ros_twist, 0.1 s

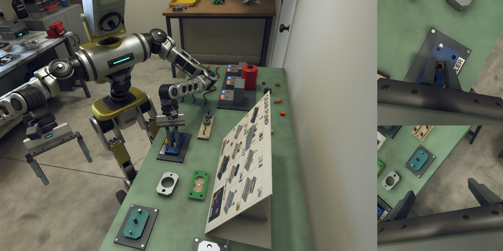R 438 -371 1064, 47 -2 -88, -6 -100 0, 110. L 412 4 891, 34 -27 -90, -62 -79 0, 18. Base. Camera 998 -364 1558, -60 47 -65, 65 76 -6

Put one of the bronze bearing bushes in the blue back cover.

right_twist: {linear: {x: 0.000, y: 0.000, z: 0.000}, angular: {x: 0.00, y: 0.00, z: 0.00}}
right_gripper: {position: 0.110}
left_twist: {linear: {x: 0.000, y: 0.000, z: 0.000}, angular: {x: 0.00, y: 0.00, z: 0.00}}
left_gripper: {position: 0.032}
cmd_vel: {linear: {x: 0.000, y: 0.000}, angular: {z: 0.00}}
